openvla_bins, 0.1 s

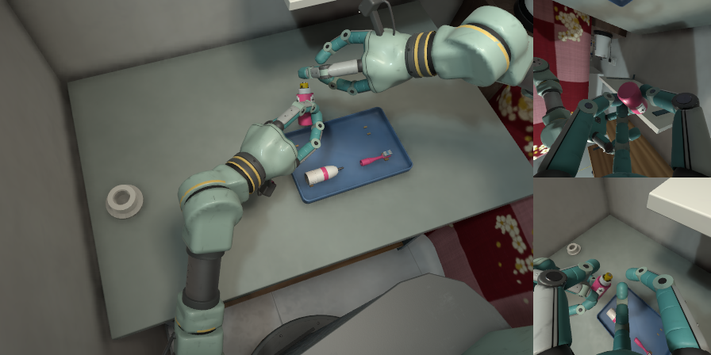R 91 -178 655, -75 -7 66, 64 -35 69, 34, tips 0 -44 147, 13 7 147, -13 8 147. L 75 -106 669, 65 -60 46, -65 -13 75, 16, tips 0 36 146, 6 -3 145, -5 -3 146. Camera 1616, 4 -42 -91

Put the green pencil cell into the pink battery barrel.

131 129 133 133 130 114 61 128 128 128 128 128 128 128 128 128 125 128 130 128 128 128 31 128 128 128 128 128 128 128 128 128
